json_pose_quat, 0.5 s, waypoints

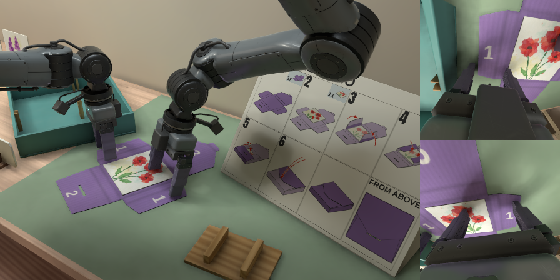R 194 -117 798, -19 20 -96, -66 -75 -3, 94. L 253 61 799, -8 -6 -100, -71 -70 9, 64. Base. Camera -506 -443 1393, 80 25 -54, 31 -95 0
{"right": {"position": [0.194, -0.117, 0.798], "rotation": [0.063, -0.927, 0.347, 0.126], "gripper": 0.094}, "left": {"position": [0.253, 0.061, 0.799], "rotation": [0.041, 0.921, -0.386, -0.025], "gripper": 0.064}, "base": [0.000, 0.000, 0.000]}

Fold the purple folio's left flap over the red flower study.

{"right": {"position": [0.194, -0.117, 0.792], "rotation": [0.064, -0.927, 0.348, 0.125]}, "left": {"position": [0.245, 0.054, 0.798], "rotation": [0.015, 0.913, -0.403, -0.057]}}
